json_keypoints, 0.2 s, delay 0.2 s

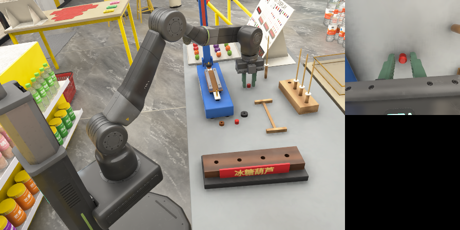R 694 -184 15, 0 0 -100, 72 -69 0, 30. Base. Camera -206 -726 664, 50 63 -60, 70 -70 -15
{"arm": {"points": [694.0, -183.7, 135.0, 675.7, -166.4, 15.0, 711.5, -200.8, 14.9]}, "base": [0.0, 0.0, 0.000]}

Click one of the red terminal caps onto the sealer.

{"arm": {"points": [693.8, -183.7, 135.5, 686.3, -176.8, 15.6, 700.7, -190.7, 15.5]}}
